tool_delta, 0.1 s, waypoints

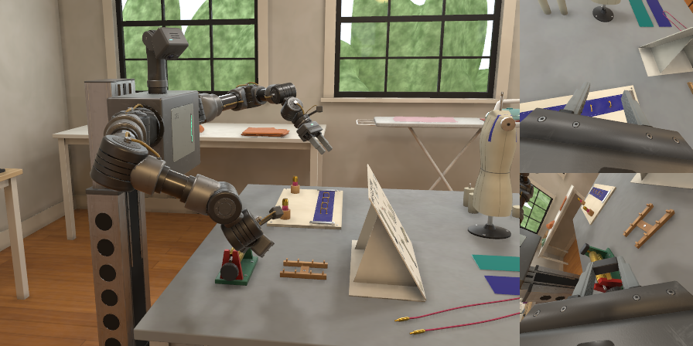R -12 463 1279, 14 43 89, 74 56 -39, 39. L 249 349 1967, 61 71 -36, -51 0 -86, 58. Camera 1326, 0 22 98, 100 1 0

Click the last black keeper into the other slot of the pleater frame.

R481446515514531445489 L500500500500500500500
